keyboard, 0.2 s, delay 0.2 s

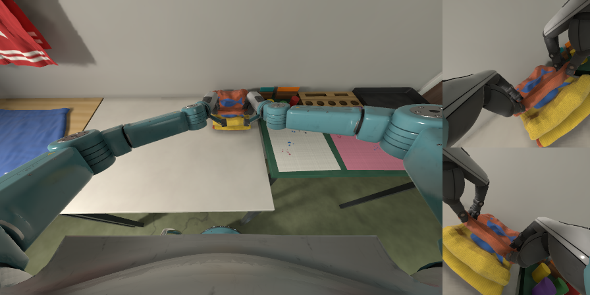R 108 460 496, -21 90 39, -11 -42 90, 3, tips 15 31 125, 21 49 125, 2 49 125. L -20 461 495, 19 89 40, -9 43 -90, 3, tips 14 -35 125, 21 -52 126, 3 -54 126. Base. Head 0 57. Camera 1345, 0 84 54, 100 0 0

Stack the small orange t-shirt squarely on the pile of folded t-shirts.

R> s3 x3 L> s4 x3
